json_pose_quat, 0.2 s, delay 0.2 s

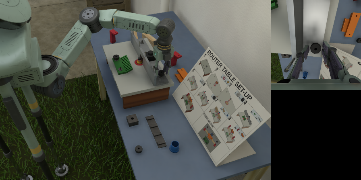R 762 9 170, 0 0 -100, 99 11 0, 41. Base. Camera 344 -894 1030, 21 67 -71, 96 -29 1
{"arm": {"position": [0.762, 0.009, 0.170], "rotation": [0.000, 0.667, 0.745, 0.001], "gripper": 0.041}, "base": [0.000, 0.000, 0.000]}

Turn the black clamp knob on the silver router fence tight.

{"arm": {"rotation": [0.000, 0.646, 0.763, 0.001], "gripper": 0.027}}
